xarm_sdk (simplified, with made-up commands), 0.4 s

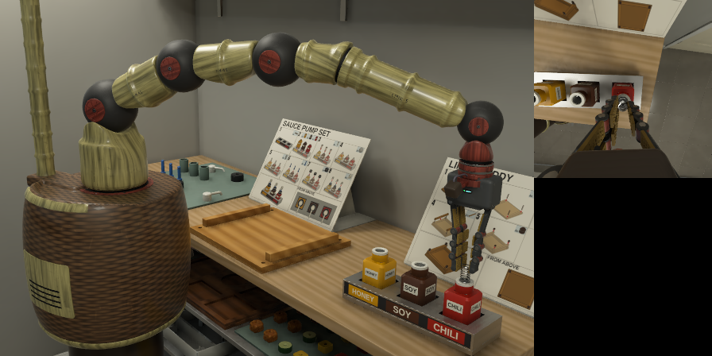R 216 -814 166, -1 0 -100, -14 -99 0, 17. Base. Camera -937 -1148 664, 78 56 -28, 58 -82 0
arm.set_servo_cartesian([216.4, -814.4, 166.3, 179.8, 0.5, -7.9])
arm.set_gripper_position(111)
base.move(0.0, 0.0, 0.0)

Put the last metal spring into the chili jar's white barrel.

arm.set_servo_cartesian([216.1, -814.8, 162.6, 180.0, 0.6, 3.7])
arm.set_gripper_position(75)
base.move(0.0, 0.1, 0.0)
